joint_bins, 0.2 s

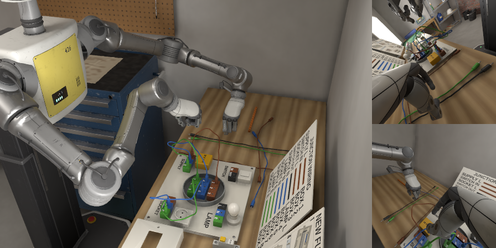R joints 53 18 -64 119 28 -82 80, 509 161 210, -13 33 -93, 93 38 0, 14, tips 15 29 134, 16 72 136, 7 47 80, -11 43 71. L joints 36 56 -36 79 102 -77 -78, 603 381 45, 0 -2 -100, 3 100 -2, 14, tips 16 -27 123, 18 -68 124, 7 -47 80, -11 -43 71. Torso joints 801. Base. Camera 912 -895 966, -30 77 -56, 94 35 -3

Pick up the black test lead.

128 128 128 128 128 128 128 35 128 128 128 128 128 128 128 128 128 128 128 128 128 127 128 126 128 128 127 19 128 126 128 128 130 128 128 128 128 128 128 128 128 128 128 128
